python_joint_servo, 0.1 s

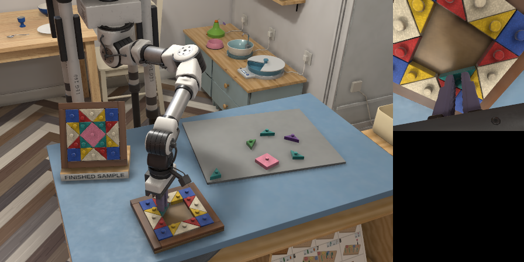R joints -32 102 108 76 74 76 -86, 847 -44 39, 0 0 -100, 71 -70 0, 11. Torso joints 678. Base. Camera 1786 -343 936, -77 33 -54, 39 92 1
arm.servo_j([-0.556, 1.776, 1.883, 1.335, 1.292, 1.328, -1.503])
arm.gripper.move(0.011)
torso.move(0.678)
base.move(0.000, 0.000, 0.000)

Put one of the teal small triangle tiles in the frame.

arm.servo_j([-0.558, 1.776, 1.883, 1.338, 1.292, 1.325, -1.504])
arm.gripper.move(0.026)
